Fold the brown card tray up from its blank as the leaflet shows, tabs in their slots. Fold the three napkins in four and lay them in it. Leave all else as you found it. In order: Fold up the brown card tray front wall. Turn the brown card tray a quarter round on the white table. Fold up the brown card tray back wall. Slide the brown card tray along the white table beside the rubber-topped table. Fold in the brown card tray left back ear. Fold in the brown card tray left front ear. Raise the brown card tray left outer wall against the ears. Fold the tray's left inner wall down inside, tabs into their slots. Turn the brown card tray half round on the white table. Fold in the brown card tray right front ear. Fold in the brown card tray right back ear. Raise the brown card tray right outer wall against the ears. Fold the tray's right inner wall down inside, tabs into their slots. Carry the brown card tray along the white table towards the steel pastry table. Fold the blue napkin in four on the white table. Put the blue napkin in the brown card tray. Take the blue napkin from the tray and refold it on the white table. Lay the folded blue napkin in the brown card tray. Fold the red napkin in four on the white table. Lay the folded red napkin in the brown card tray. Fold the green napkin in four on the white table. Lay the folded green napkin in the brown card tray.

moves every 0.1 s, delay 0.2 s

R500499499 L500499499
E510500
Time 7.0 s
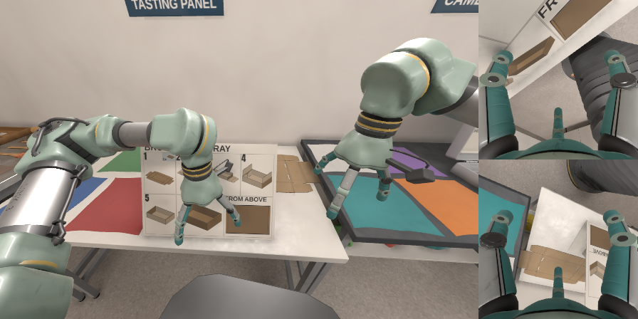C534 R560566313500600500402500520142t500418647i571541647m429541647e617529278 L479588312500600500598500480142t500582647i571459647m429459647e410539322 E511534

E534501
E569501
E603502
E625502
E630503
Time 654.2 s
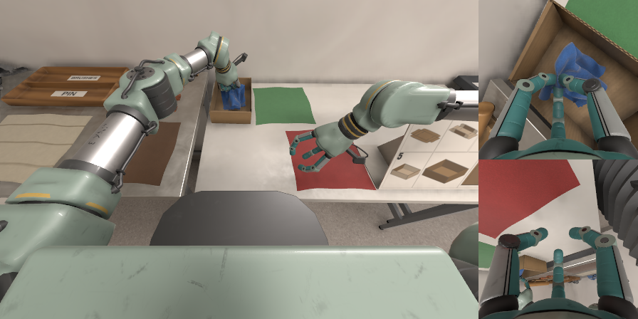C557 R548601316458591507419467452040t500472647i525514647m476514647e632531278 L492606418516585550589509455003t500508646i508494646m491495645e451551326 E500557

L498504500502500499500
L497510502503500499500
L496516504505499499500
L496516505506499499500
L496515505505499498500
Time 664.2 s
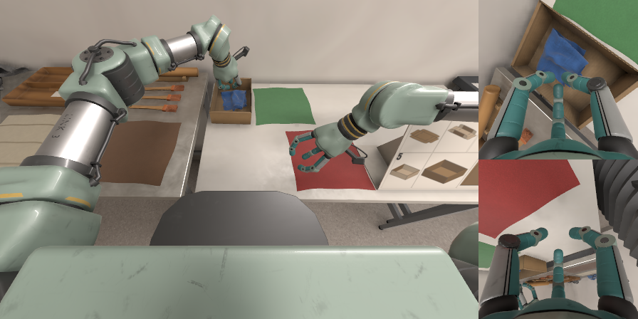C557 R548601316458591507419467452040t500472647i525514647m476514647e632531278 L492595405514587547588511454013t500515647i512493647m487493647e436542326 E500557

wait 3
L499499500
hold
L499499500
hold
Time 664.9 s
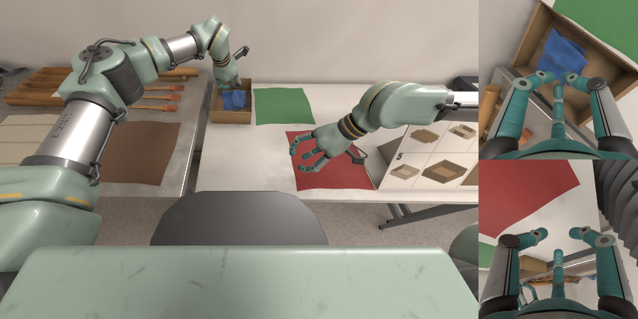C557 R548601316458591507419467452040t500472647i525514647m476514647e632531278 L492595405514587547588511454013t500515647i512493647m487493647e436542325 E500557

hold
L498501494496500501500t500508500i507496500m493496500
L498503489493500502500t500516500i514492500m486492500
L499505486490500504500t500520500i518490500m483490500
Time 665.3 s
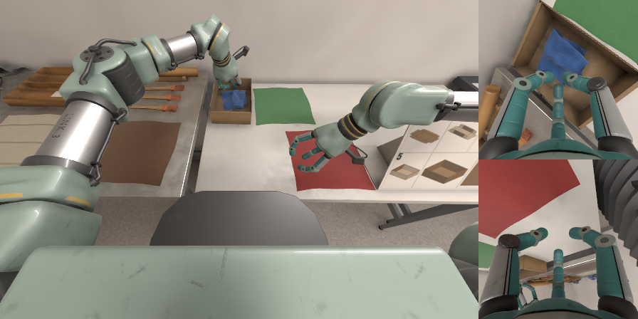C557 R548601316458591507419467452040t500472647i525514647m476514647e632531278 L492595406514587547588511454013t500515647i513493647m487493647e436542325 E500557

L499505484490500504500m487492500
L499505484489501504500
L499505484489501504500
L499507485489501504500
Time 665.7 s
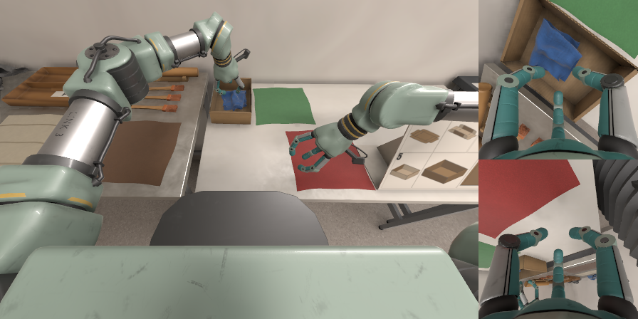C557 R548601316458591507419467452040t500472647i525514647m476514647e632531278 L492597402510592538588510453052t500535647i530483647m471483647e439541326 E500557

L499508486490501504500
L500510487491500503500
L499513489492500503500
L500516490493500503500
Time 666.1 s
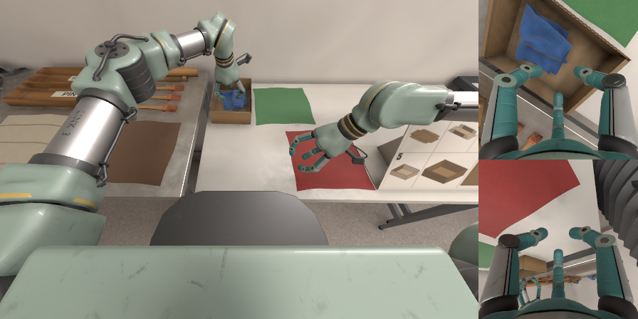C557 R548601316458591507419467452040t500472647i525514647m476514647e632531278 L492600397506596526586508450056t500536647i531482647m469482647e443540326 E500557

L500518491494500503500
L500518492494500503500
L500519493494500503500
L499519494
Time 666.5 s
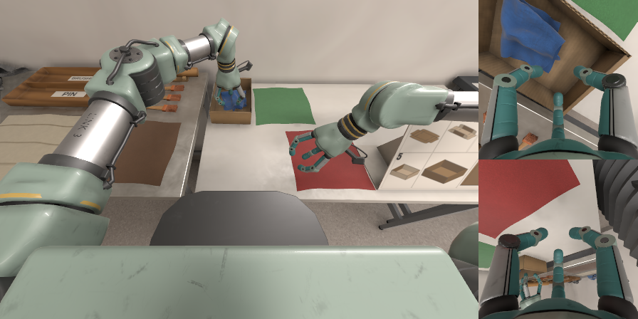C557 R548601316458591507419467452040t500472647i525514647m476514647e632531278 L492606394503598518586507450056t500536647i531482647m469482647e447542326 E500557

L500518494
L499512496
L499506497
hold
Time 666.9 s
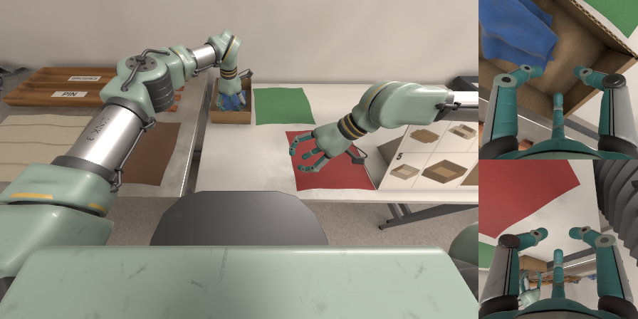C557 R548601316458591507419467452040t500472647i525514647m476514647e632531278 L492612392500599514586507449056t500536647i531482647m469482647e452546326 E500557

hold
hold
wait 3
L498499497
hold
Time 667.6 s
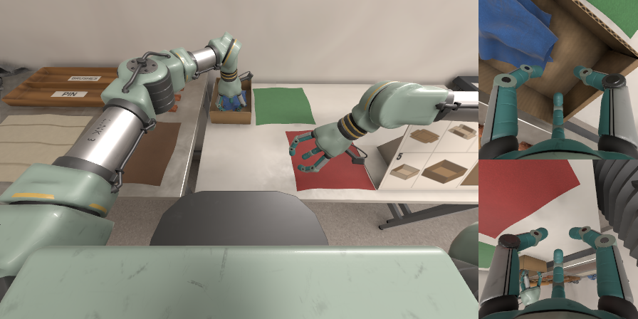C557 R548601316458591507419467452040t500472647i525514647m476514647e632531278 L492614392500599514586507450056t500536647i531482647m469482647e452547326 E500557

hold
hold
L499498496
L499498494500501500500
L499498492
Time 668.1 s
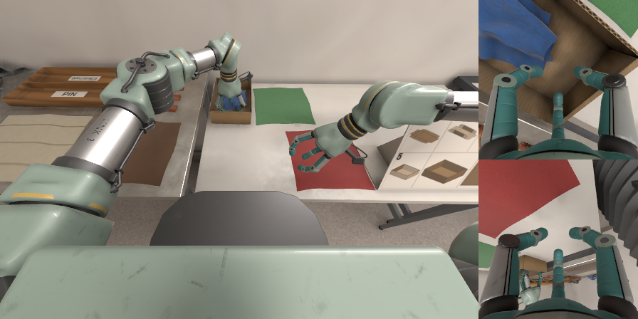C557 R548601316458591507419467452040t500472647i525514647m476514647e632531278 L492614392500599514586507450056t500536647i531482647m469482647e451547326 E500557

L499498492
L499499492
L499499491
L498499488
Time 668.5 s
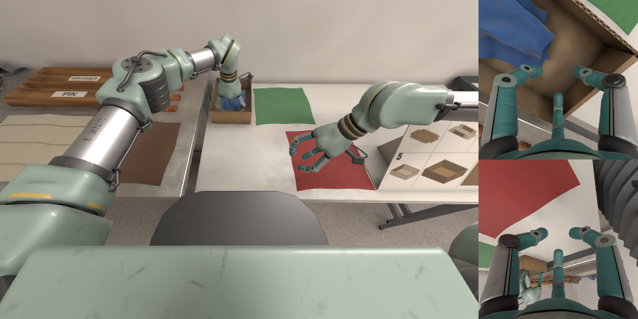C557 R548601316458591507419467452040t500472647i525514647m476514647e632531278 L492614390500599514586507449056t500536647i531482647m469482647e449547326 E500557

L498498484499500500500
L498498481498500500500e489502501
L498498479
L499499479498500500500
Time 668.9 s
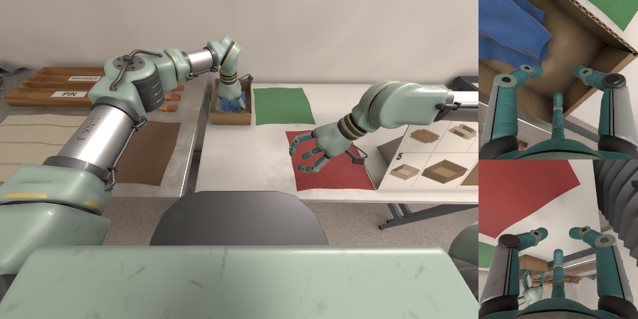C557 R548601316458591507419467452040t500472647i525514647m476514647e632531278 L492614387500599514586507449056t500536647i531482647m469482647e445546326 E500557

L499499479498500500500
L498498479498500500500
L498499478498500500500
L497499478
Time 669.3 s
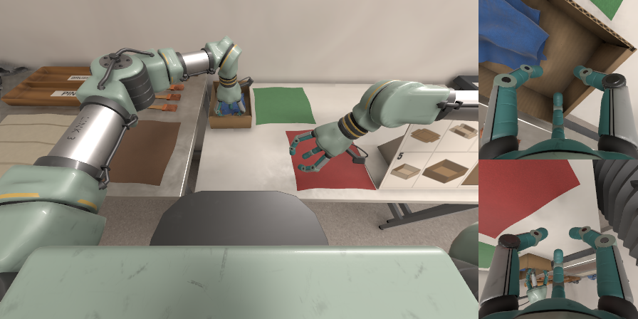C557 R548601316458591507419467452040t500472647i525514647m476514647e632531278 L492613381500599511586506449056t500536647i531482647m469482647e440545326 E500557

L498499478
L498499478499500500500
L498499478
L498499478498500500500
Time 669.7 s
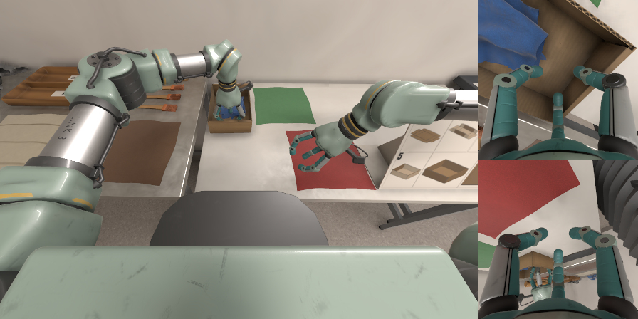C557 R548601316458591507419467452040t500472647i525514647m476514647e632531278 L491613374500600510586505448056t500536647i531482647m469482647e435544326 E500557

L497499478
L498498478
L498498478499500500500
L498498478
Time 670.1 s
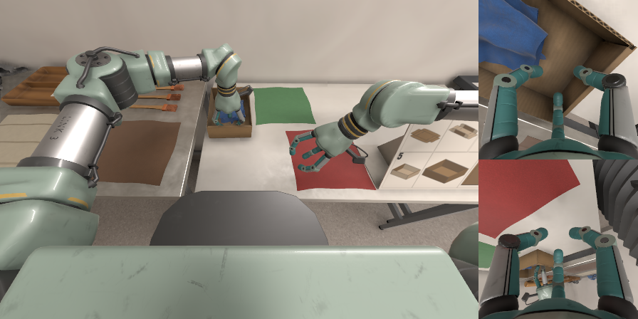C557 R548601316458591507419467452040t500472647i525514647m476514647e632531278 L491613367500600508585505448056t500536647i531482647m469482647e431544325 E500557

L498499478498500500500
L498499478
L498499478
L498499478499500500500
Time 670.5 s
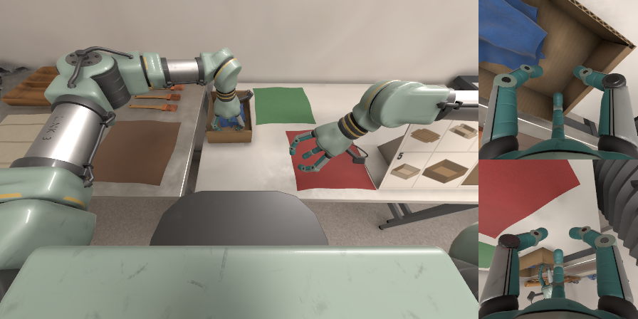C557 R548601316458591507419467452040t500472647i525514647m476514647e632531278 L490613361500600508585504448056t500536647i531482647m469482647e428543324 E500557

L498499479
L498499485499500500500
hold
hold
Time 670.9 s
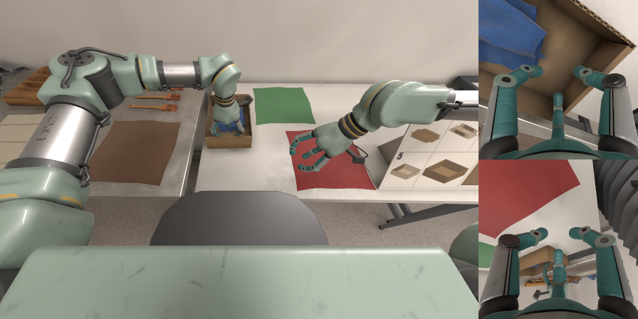C557 R548601316458591507419467452040t500472647i525514647m476514647e632531278 L490613354500600506586504448056t500536647i531482647m469482647e425543324 E500557

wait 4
L500499499
hold
hold
L499497504499495499500t500495500i495503500m505503500
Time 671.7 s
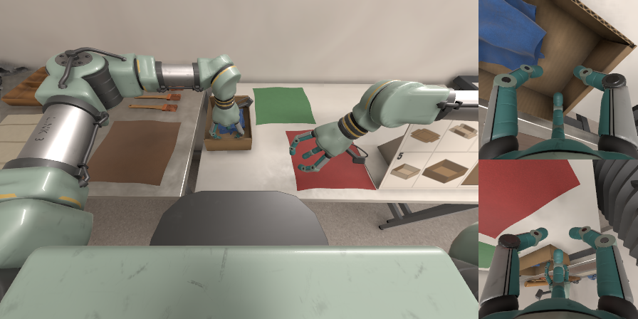C557 R548601316458591507419467452040t500472647i525514647m476514647e632531278 L490613352500600505586503448056t500536647i531482647m469482647e424543324 E500557

L498495508498490499500
L498493511497486499500t500495500
L497493512497485499500t500496499i495503498m505503498e507504502
L497493512497485499500t500499500i499500500m500501500
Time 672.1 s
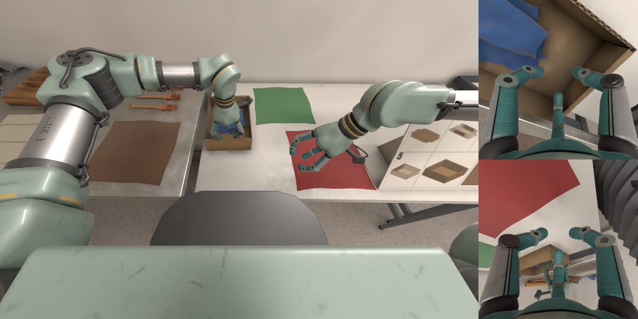C557 R548601316458591507419467452040t500472647i525514647m476514647e632531278 L490613353500600505588502452049t500533647i528484647m472484647e425543324 E500557

L497495512497484499500
L497496510498481499500
L497498509499478500500
L497498508500475500500
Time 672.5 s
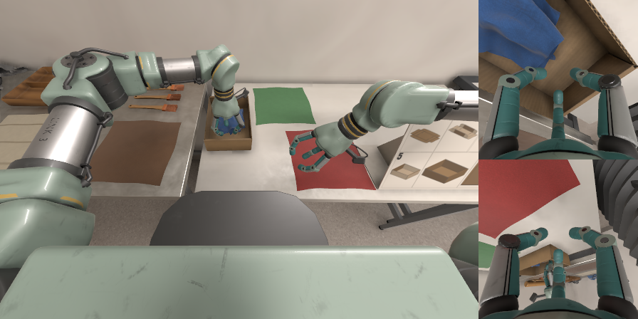C557 R548601316458591507419467452040t500472647i525514647m476514647e632531278 L489611357500600501595500468043t500530647i526485646m475486646e426544324 E500557

L497499508500474500500
L497499508501474500500
L497500508500474500500
L497500508500474500500
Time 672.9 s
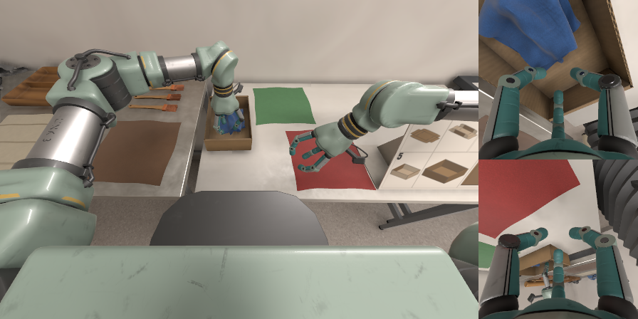C557 R548601316458591507419467452040t500472647i525514647m476514647e632531278 L488611360500600500600499494044t500530647i526485647m474485647e428545324 E500557

L496501507500474500500
L496500507500474500500
L496500507501474500500
L497500508500474500500
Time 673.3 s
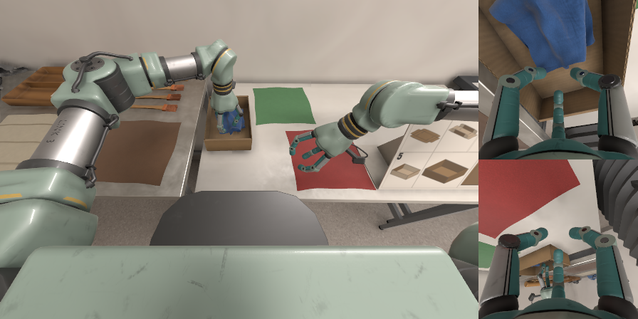C557 R548601316458591507419467452040t500472647i525514647m476514647e632531278 L488611363500600499597500523044t500530647i526485647m474485647e429546325 E500557

L497500508500474500500
L497500508500474500500
L497500507500476500500
L497500504501483500500
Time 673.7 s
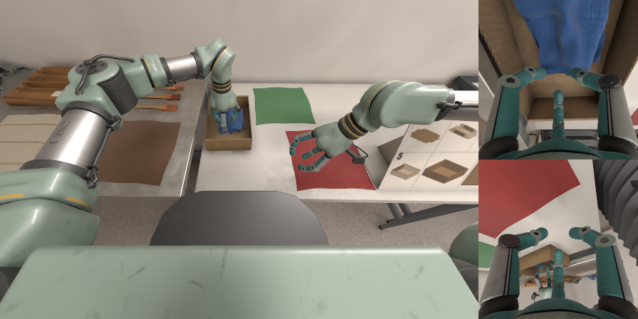C557 R548601316458591507419467452040t500472647i525514647m476514647e632531278 L487612366500600499586500551044t500530647i526485647m474485647e430548325 E500557

hold
L499499499500497500500
L499499499500499500500e504505501
hold
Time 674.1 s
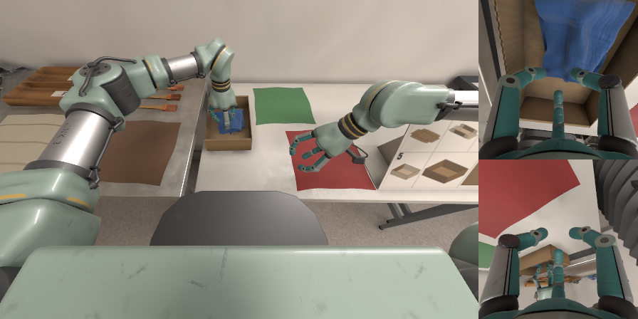C557 R548601316458591507419467452040t500472647i525514647m476514647e632531278 L486612368500600500573500569044t500530647i526485647m474485647e430549325 E500557

hold
L499498499
hold
hold
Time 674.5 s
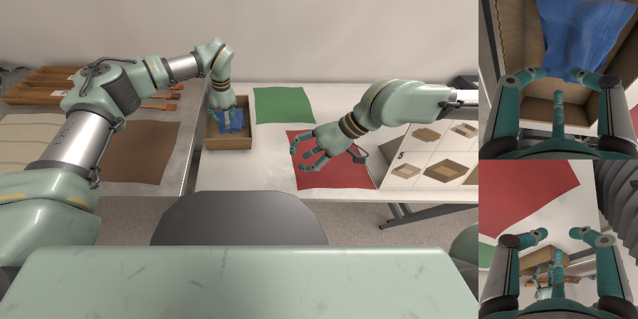C557 R548600316458591507419467452040t500472647i525514647m476514647e632530278 L486611368500600500572500570044t500530647i526485647m474485647e430549325 E500557

L498503499501502499500
L496508500501503499500
L495513501502504499500
L495514501502504499500
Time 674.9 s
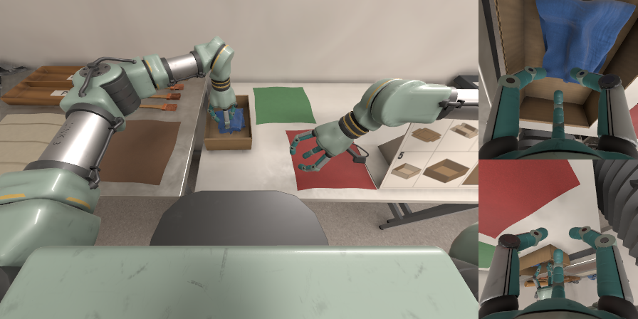C557 R548600316458591507419467452040t500472647i525514647m476514647e632530278 L486612369501600500572499569044t500530647i526485647m474485647e430549325 E500557

L496514500
L497513499500502499500
L498511499
L498510499
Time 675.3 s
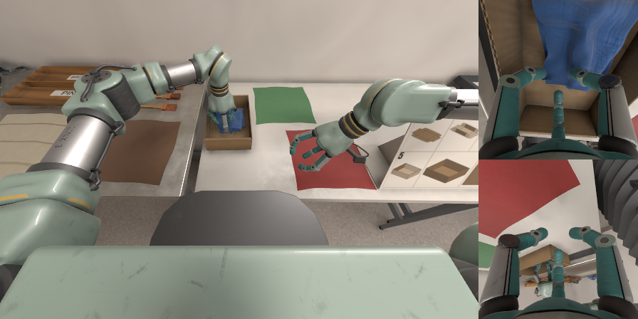C557 R548600316458591507419467452040t500472647i525514647m476514647e632530278 L485617369502600502575498566044t500530647i526485647m474485647e428552324 E500557

hold
hold
L499500499
hold
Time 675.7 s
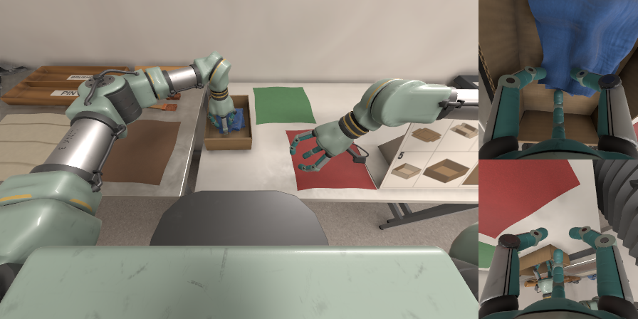C557 R548600316458591507419467452040t500472647i525514647m476514647e632530278 L485620369502600501576498565044t500530647i526485647m474485647e428555324 E500557

hold
hold
Lt500499500
L499500499
L499501499
hold
L499502499
Li500501500
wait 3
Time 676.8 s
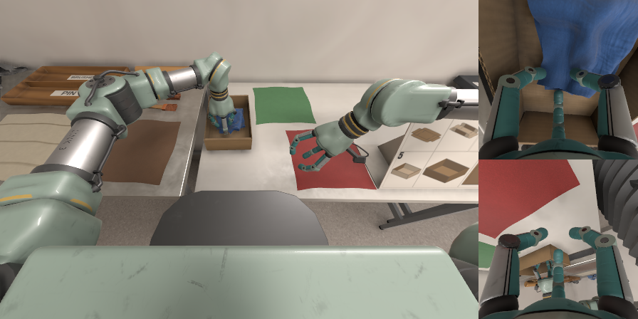C557 R548600316458591507419467452040t500472647i525514647m476514647e632530278 L485620370502600502576497565043t500530646i526484647m474485647e428555324 E500557

Lt500501500
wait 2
Lt500496500i496503500m505502500
L499501498
Li496503500m505502500
L499501498t500496500i496502500m505503500
Lt500496500i496502500m505503500
Li496502500
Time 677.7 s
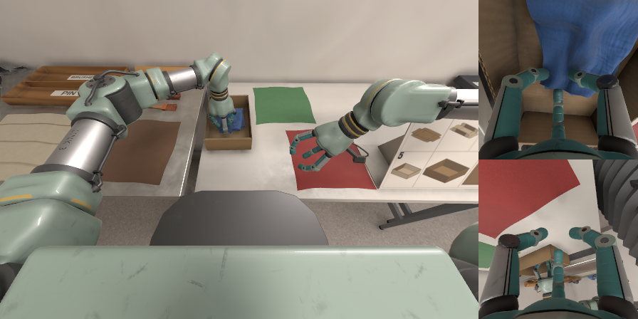C557 R548600316458591507419467452040t500472647i525514647m476514647e632530278 L485620370502600502576497565035t500526646i522488646m479487647e428555324 E500557

Lt500496500i496502500m505503499
L499502498t500496500i496502500m505503499
Lt500496500i496502500m505503500
L499502498500500500500t500496500i496502500
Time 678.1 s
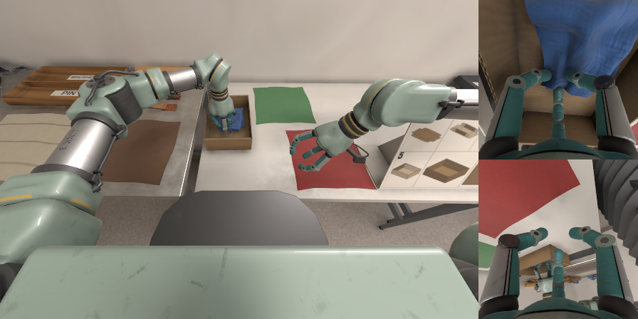C557 R548600316458591507419467452040t500472647i525514647m476514647e632530278 L485620370502600502576497565025t500522646i518490646m484490647e428555324 E500557

Lt500496500i496502500m504502500
Lt500496500i496502500m505503500
Lt500496500i496502500m505503500
Lt500496500i496502500m505503499
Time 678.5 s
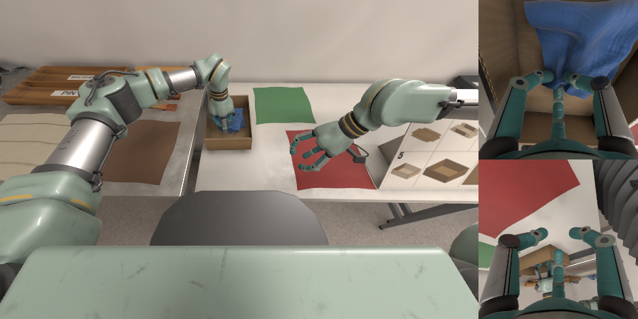C557 R548600316458591507419467452040t500472647i525514647m476514647e632530278 L485620370502600502576497565017t500518646i515491646m488493647e428555324 E500557

Lt500496500i496502500m506503499
Lt500495500i496503500m505503499
Lt500495500i500501500m505503499
L499502499t500495500m502501499
L499502499t500496498i495503498m506504497
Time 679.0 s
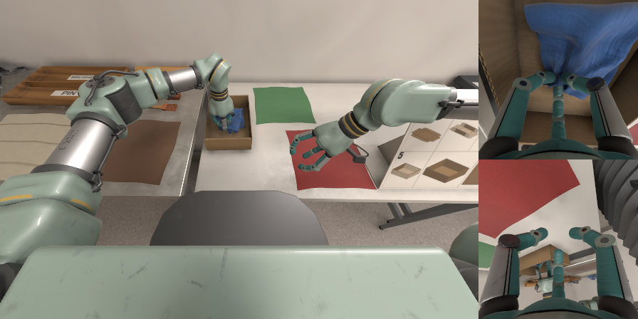C557 R548600316458591507419467452040t500472647i525514647m476514647e632530278 L485620370502600502576497565008t500513647i512493647m492495648e428555324 E500557

Lt500491495i488507494m512508492
Lt500487493i482510490m518512488
Lt500486493i483509490m519512487
hold
hold
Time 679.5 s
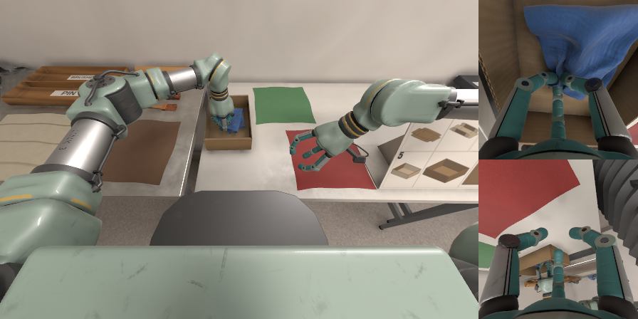C557 R548600316458591507419467452040t500472647i525514647m476514647e632530278 L485620370502600502576497565004t500511647i509496646m492494648e428555324 E500557

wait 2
L499492499500500498500
L498485500501500496500
L498478500501500494500
L498475501502500493500
L499473502501500491500
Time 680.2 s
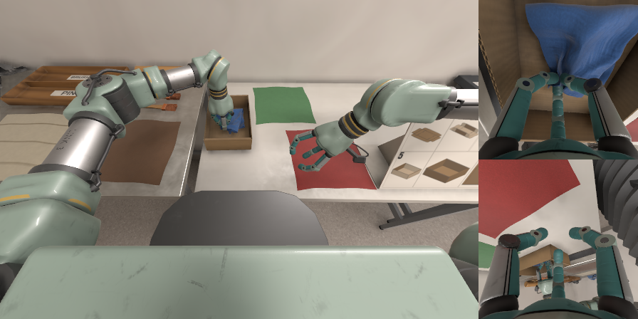C557 R548600316458591507419467452040t500472647i525514647m476514647e632530278 L485618370505600502576495565003t500510646i509497645m493495647e427554324 E500557

L498472504501499490500
L497472505501499489500
L496472506502499489500
L497472505502500489500
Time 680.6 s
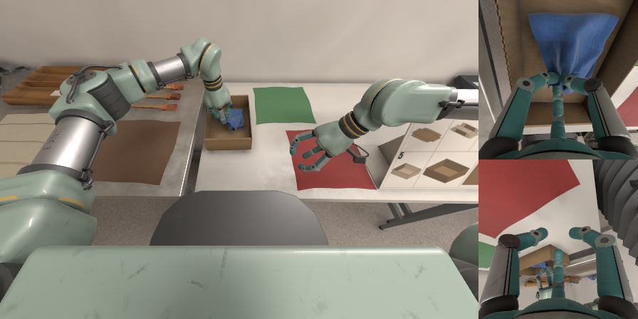C557 R548600316458591507419467452040t500472647i525514647m476514647e632530278 L485610371514599503574487566003t500510646i509498645m493495647e423552323 E500557

L497472505502500489500
L497473505501500489500
L497474505501500490500
L497481504501500493500
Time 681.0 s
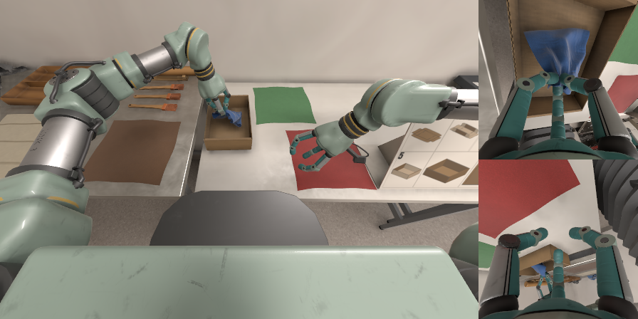C557 R548600316458591507419467452040t500472647i525514647m476514647e632530278 L485601373526596505572477566002t500510646i509498645m493495647e418550322 E500557

hold
hold
hold
hold
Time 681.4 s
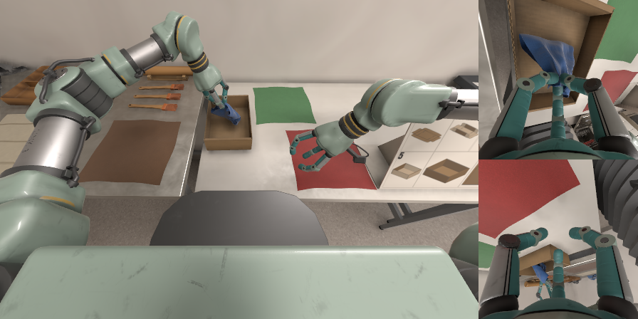C557 R548600316458591507419467452040t500472647i525514647m476514647e632530278 L484595375534594506570471565002t500510646i509498645m493495647e415549321 E500557

hold
hold
hold
L500489496
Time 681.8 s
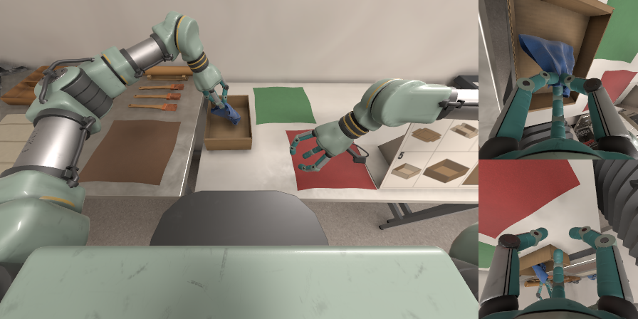C557 R548600316458591507419467452040t500472647i525514647m476514647e632530278 L484595375534594506570471565002t500510646i509498645m493495647e415549321 E500557

L502479494
L503470492
L503468491
L503468491
L503469491
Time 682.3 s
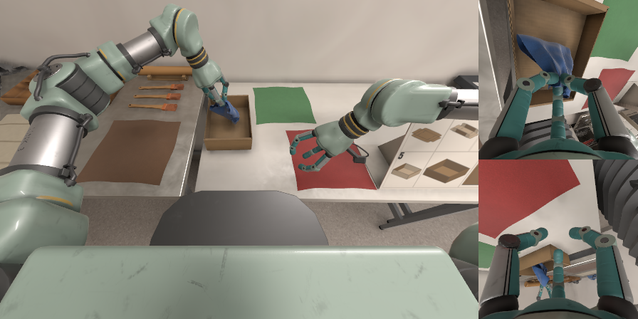C557 R548600316458591507419467452040t500472647i525514647m476514647e632530277 L485590373534594506570471565002t500510646i509498645m493495647e415546321 E500557

L504471489
L505474485
L507480479
L509485473500500501500
